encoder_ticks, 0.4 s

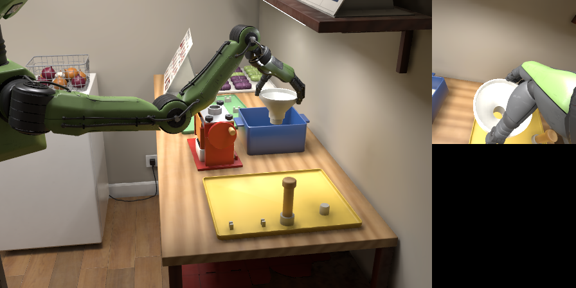R joints 74 17 60 -95 39, 733 -338 315, 23 25 -94, 68 -74 -3, 96, tips 15 -16 121, 21 109 123, 4 109 124, -12 105 122. Torso joints 699. Base. Camera -292 -1269 763, 59 70 -40, 76 -64 -1
2887,2244,2734,963,2497,96,15,-16,121,21,109,123,4,109,124,-12,105,122,699,0,0,2048

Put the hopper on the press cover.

2880,2144,2770,960,2437,95,13,1,124,19,93,127,6,101,125,-11,100,123,699,0,0,2048
